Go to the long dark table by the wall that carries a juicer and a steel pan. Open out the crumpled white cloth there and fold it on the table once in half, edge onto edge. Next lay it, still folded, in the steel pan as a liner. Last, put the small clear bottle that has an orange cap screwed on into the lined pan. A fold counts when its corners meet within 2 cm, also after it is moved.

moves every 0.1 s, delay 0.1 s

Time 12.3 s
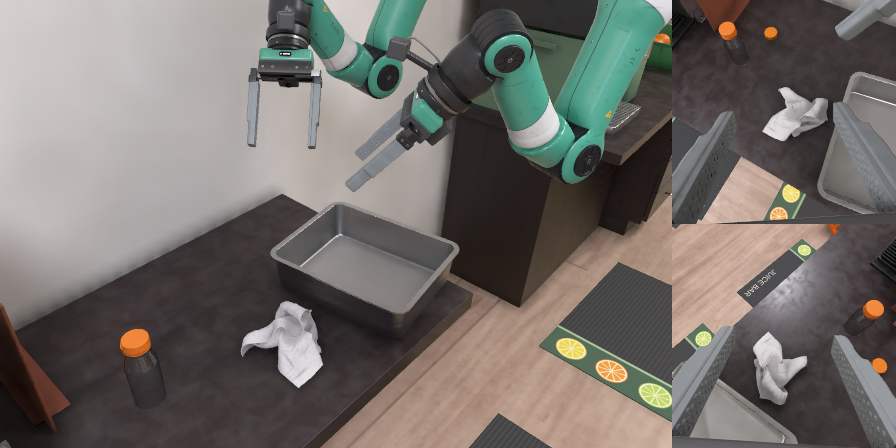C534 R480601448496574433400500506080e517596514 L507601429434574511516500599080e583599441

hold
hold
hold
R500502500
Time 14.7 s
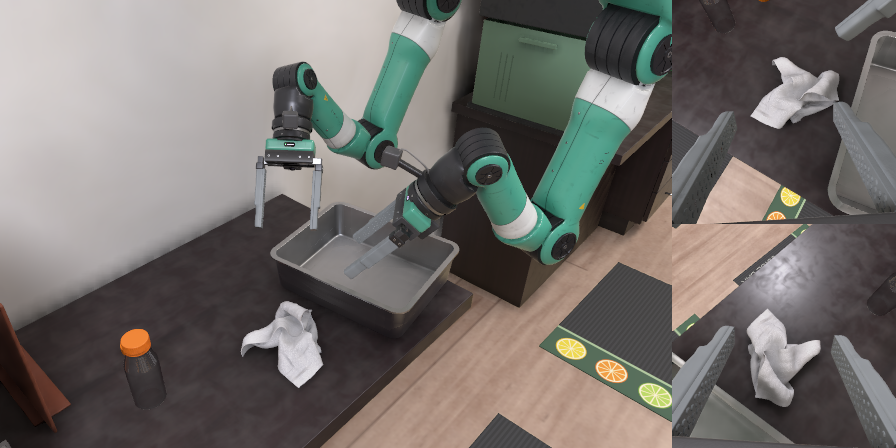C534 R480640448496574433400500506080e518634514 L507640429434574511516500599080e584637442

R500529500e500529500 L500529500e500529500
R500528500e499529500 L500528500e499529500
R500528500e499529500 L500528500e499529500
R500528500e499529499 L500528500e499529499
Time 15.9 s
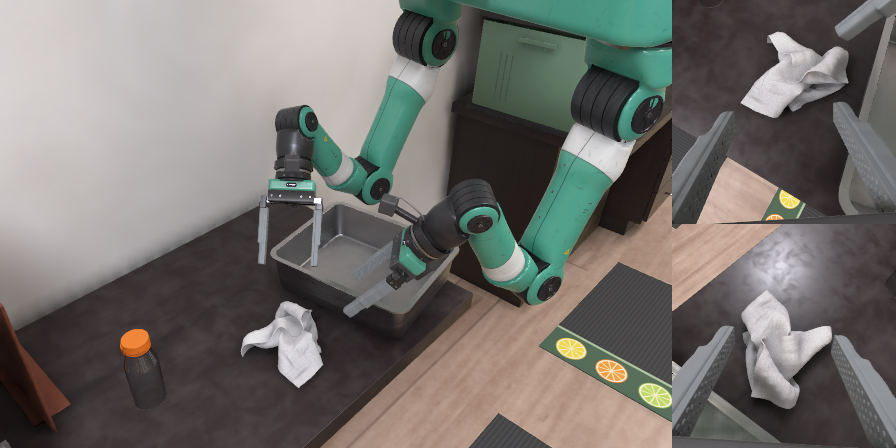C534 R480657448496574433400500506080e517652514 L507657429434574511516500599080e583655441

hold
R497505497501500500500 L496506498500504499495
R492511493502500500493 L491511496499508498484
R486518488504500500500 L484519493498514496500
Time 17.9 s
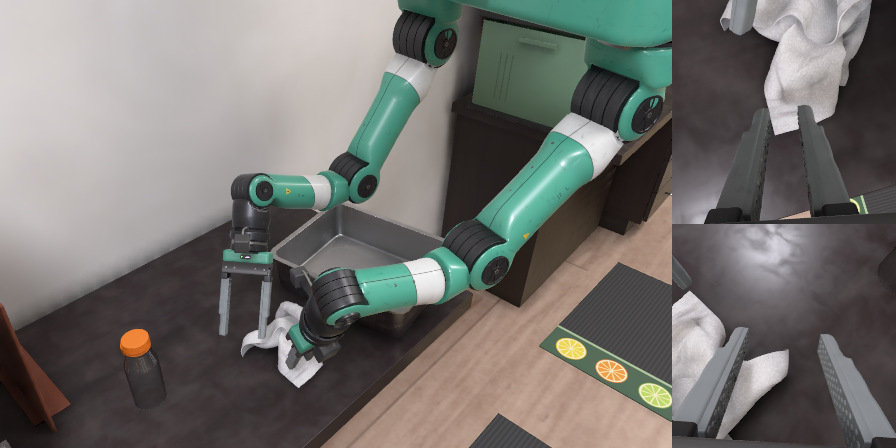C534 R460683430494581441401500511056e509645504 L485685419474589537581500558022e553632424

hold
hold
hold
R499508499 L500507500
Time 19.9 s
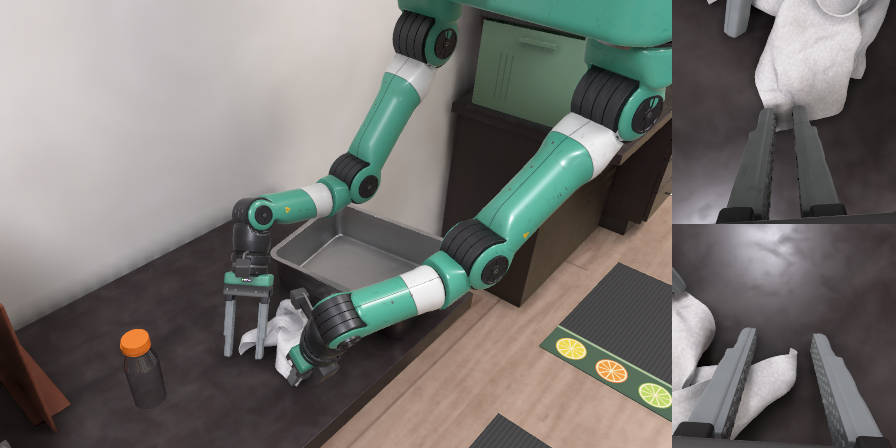C534 R460695429494581441401501511045e509645504 L485695419473589537581500559014e553632424

R500500500500500500497 L501502501500500500500
L502502501500500500497
R500500500500500500497
L502502501500500500497
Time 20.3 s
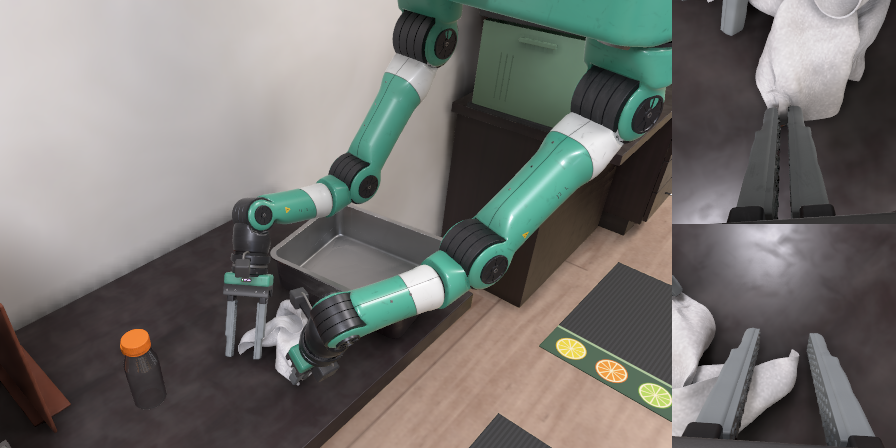C534 R460695429494581441401501511036e509645504 L484695419473589537581500559006e553632424

R500500500500500500497
L501502500
R501500501500500500497
hold
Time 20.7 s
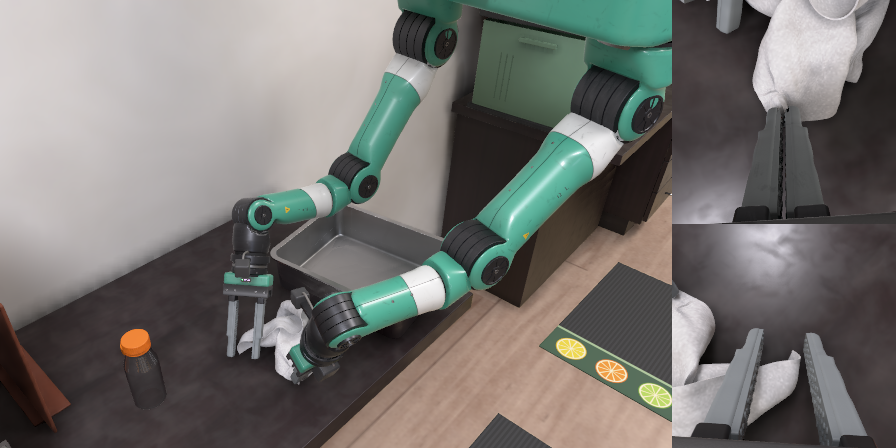C534 R460694429494581441401501511033e509645504 L485695419473589537581501559002e554632424

R501500501500500500497 L501502500500500499507
R500500500
R500500500500500500497
hold
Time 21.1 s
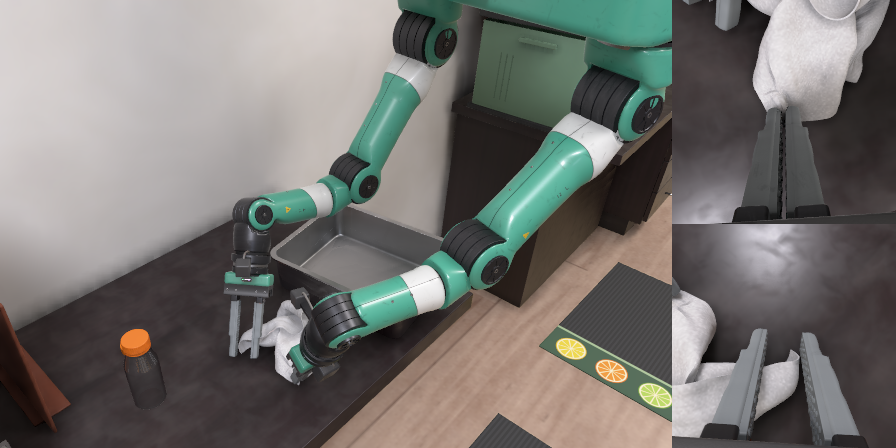C534 R460694429494581441401501511024e510645504 L485695419473589537581500559002e553632424

R500500500500500500497
hold
R500500500500500500497
hold
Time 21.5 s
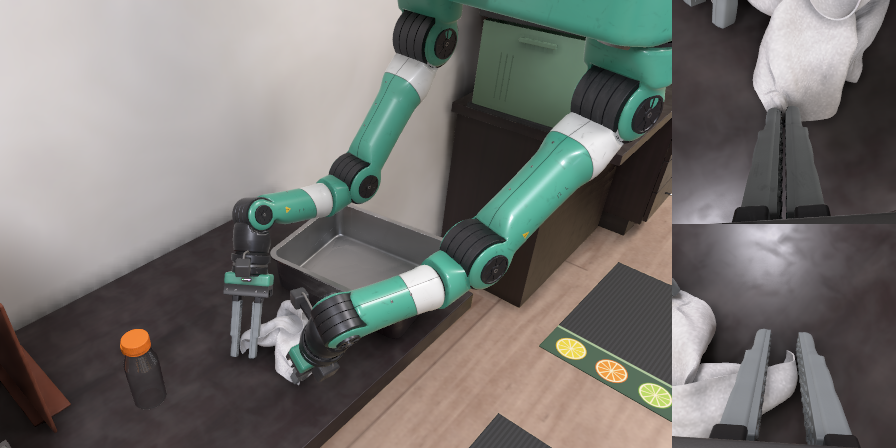C534 R460694429494581441401501511018e510645504 L485695419473589537581500559002e553632424

R500500500500500500497
hold
R500500500500500500497
hold
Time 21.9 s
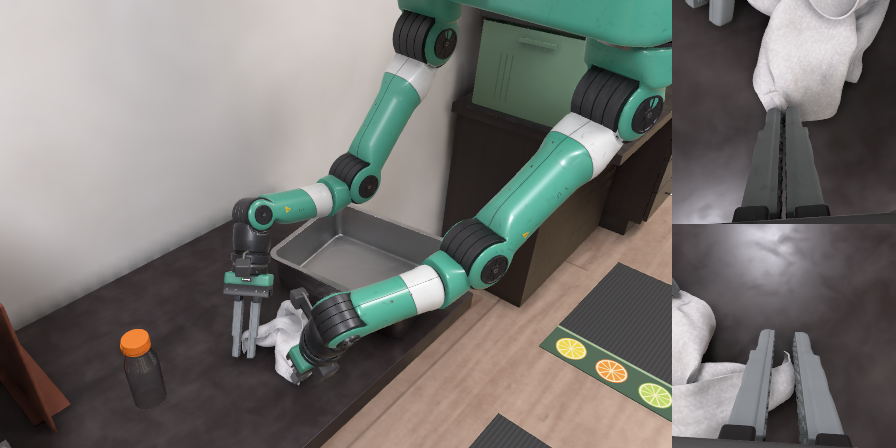C534 R460694429494581441401501511015e509645504 L485695419473589537581500559002e553632424

R500500500500500500497
hold
R500500499500500500497
hold
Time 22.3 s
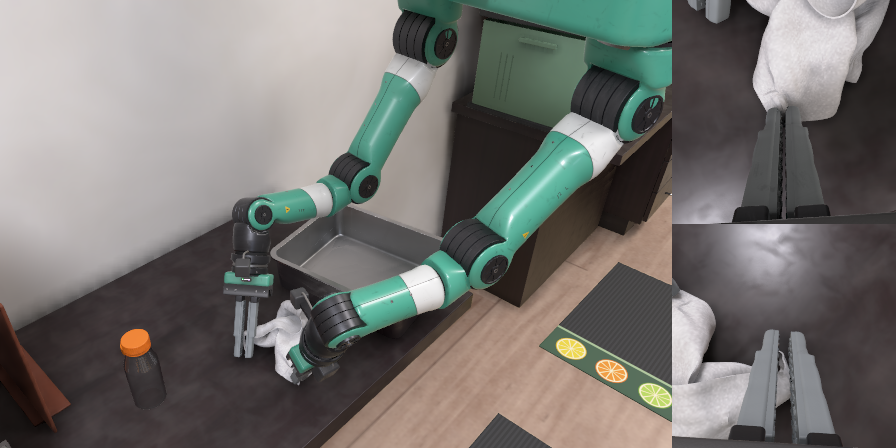C534 R460694430494581441401501511002e509645504 L485695419473589537581500559002e553632424

hold
R501500500
hold
hold
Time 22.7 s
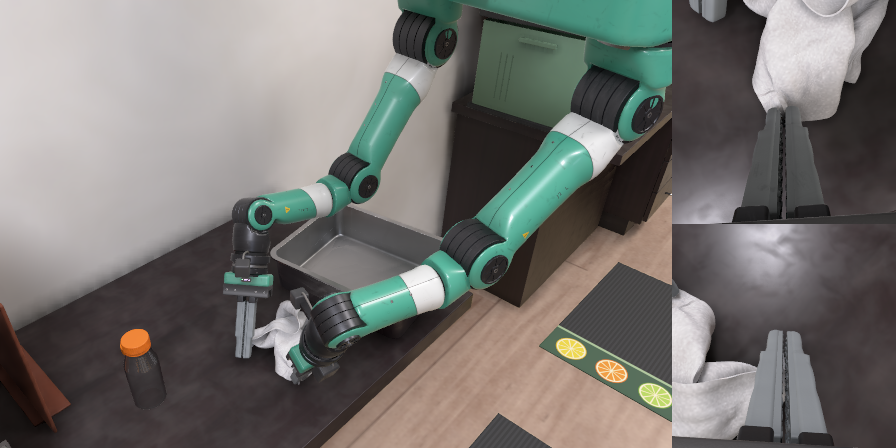C534 R460694429494581441401501511002e509645504 L485695419473589537581500559002e553632424

hold
R500500500
hold
R500499500
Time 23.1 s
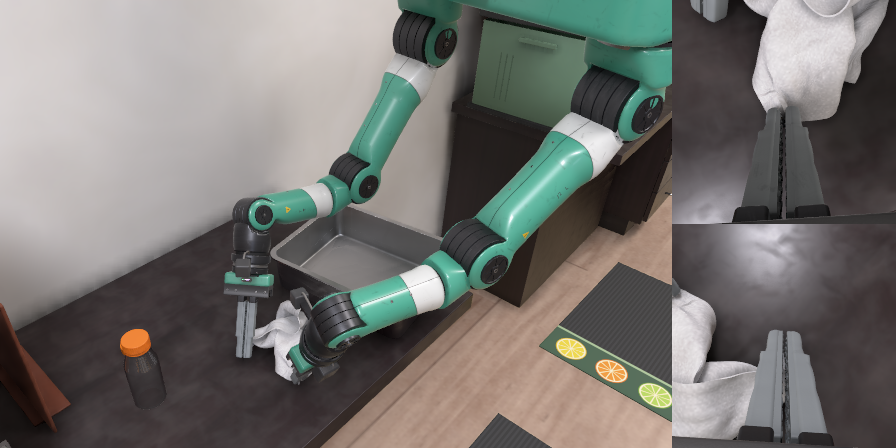C534 R460694429494581441401501511002e510645504 L485695419473589537581500559002e553632424

R501494501 L502496501500497500500
R502487503 L503488501500494500500
R504477505 L506475502501489501500
R506467508 L508463503502485502500
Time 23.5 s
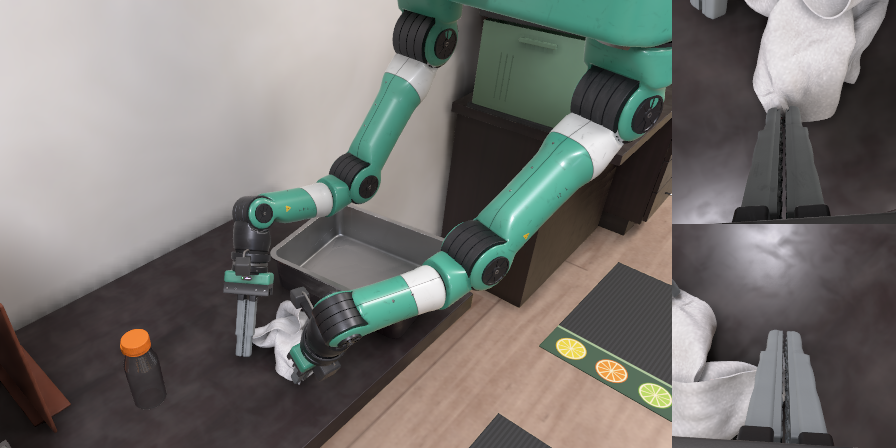C534 R460692430494581441401501511002e510645505 L485694419472589536579500561002e555635425

R508458511498500500500 L512454504504481504500
R511452514497500500500 L516449504506480506500
R512450517496500500500 L519447505508480509500
R513449517495500501500 L521447505509480511500
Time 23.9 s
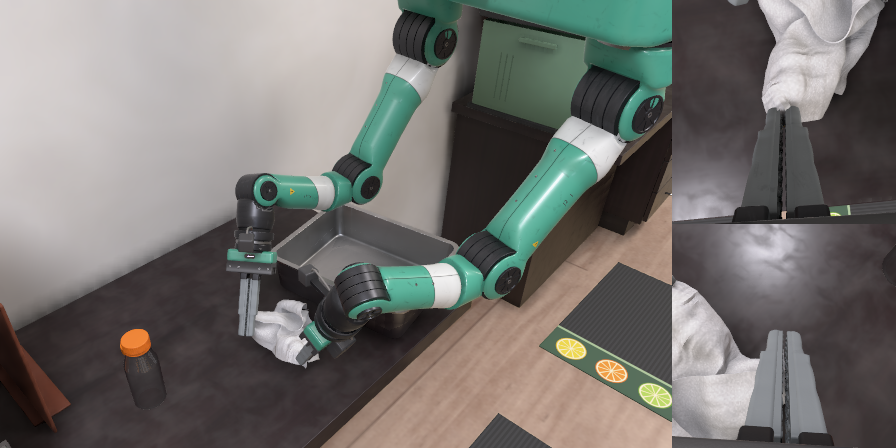C534 R462680433493580440401500511002e511647507 L488680420461586532566501575002e563642428

R512450517494501501500 L521448505509481513500
R513451517493502501500 L521450505510482514500
R513450518491503501500 L521450505510483515500
R514449519489503501500 L521448506510485516500
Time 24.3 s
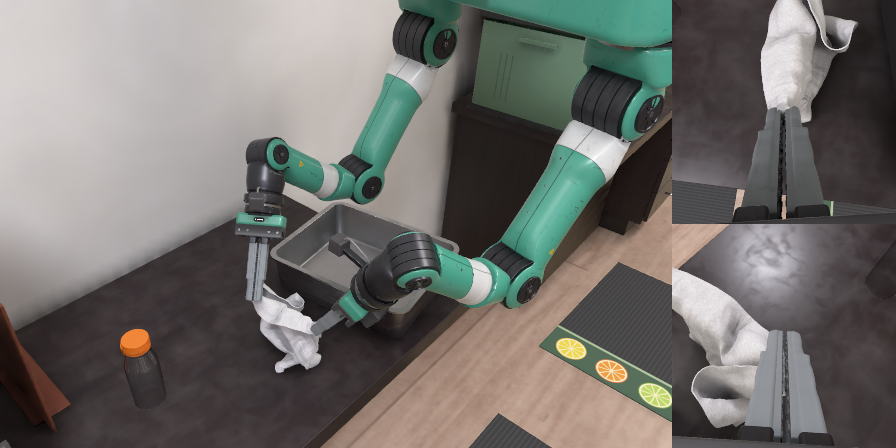C534 R466664438491576435401500513002e512648509 L495664421444577530549502587002e573648430

R517445521486503501500 L522444507509488518500
R520442523483501502500 L524441508509492519500
R523439524482499502500 L525438509509495520500
R525439524482497502500 L525439510508498518500
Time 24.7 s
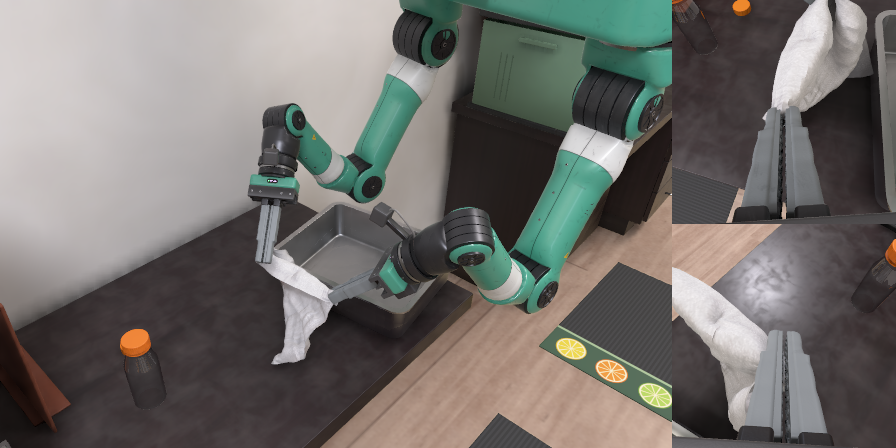C534 R471649444488567427401500516002e513650512 L501650423429564528538501593002e578651431

R523446522485496502500 L522446510507500515500
R518456518488495501500 L518456508505500512500
R512472511 L512472505
L506485503
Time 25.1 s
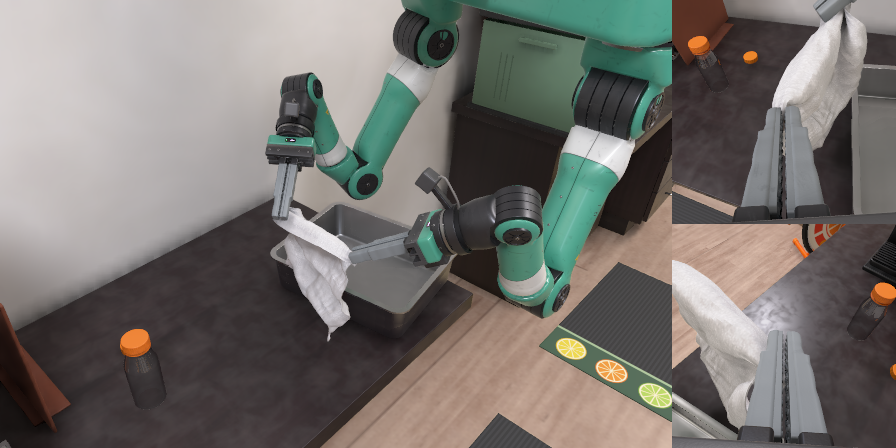C534 R478631452489552415401500512002e510650517 L508631426418548531536500593002e582651429

R503494502498499500500 L502494501
hold
hold
hold
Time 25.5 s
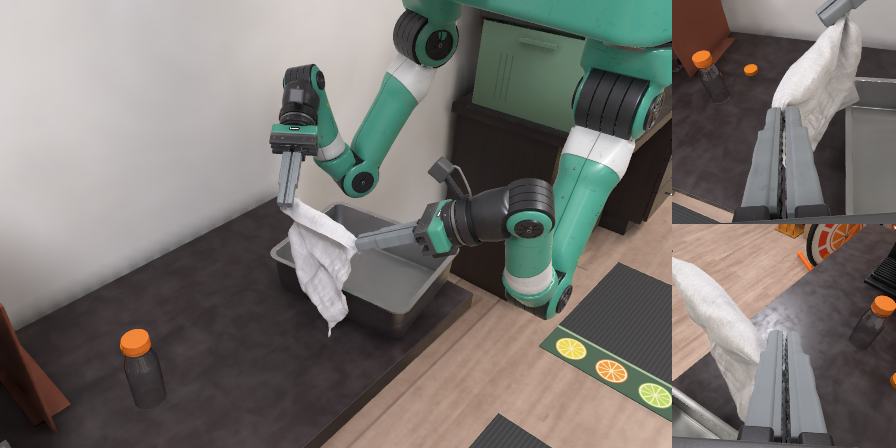C534 R479629452491550414401500511002e510649518 L509629426417545532536500593002e582651428

hold
hold
hold
hold
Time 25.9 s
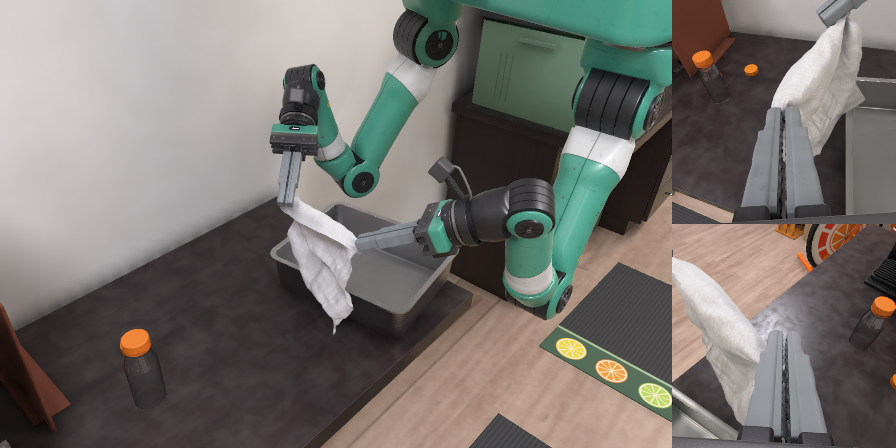C534 R479629452491550414401500511002e510650518 L509629426417545532536500593002e582651428

hold
hold
hold
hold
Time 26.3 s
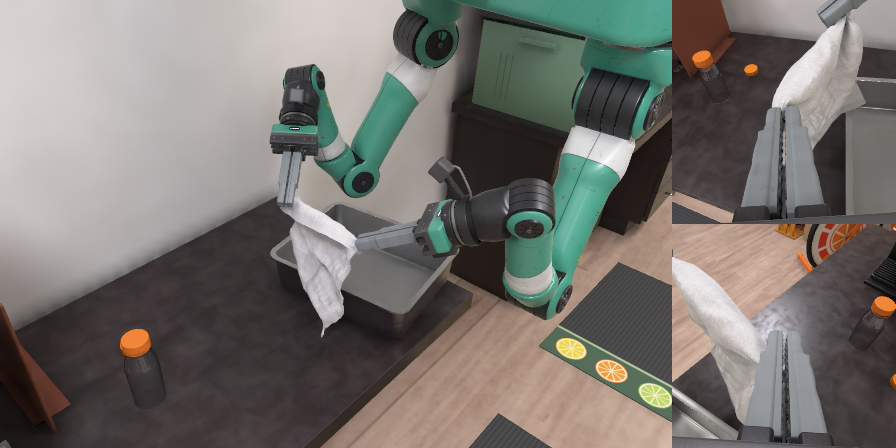C534 R479629452491550414401500511002e510650518 L509629426417546532536500593002e582651428

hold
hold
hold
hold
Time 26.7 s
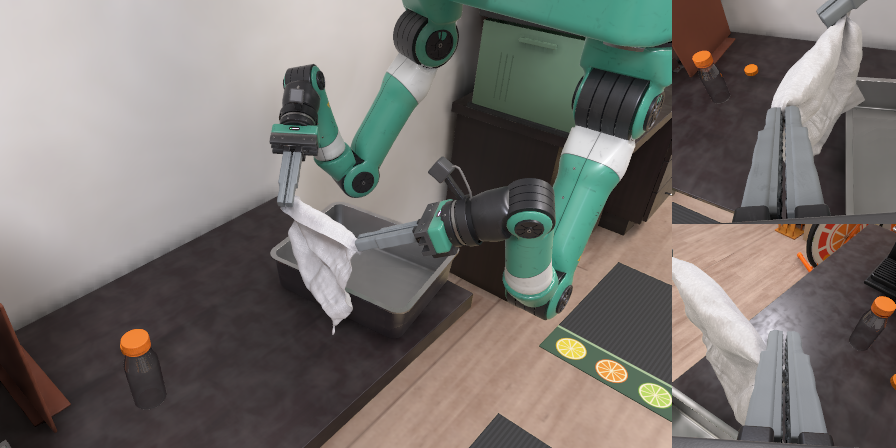C534 R479629452491550414401500511002e510650518 L509629426417546532536500593002e582651428

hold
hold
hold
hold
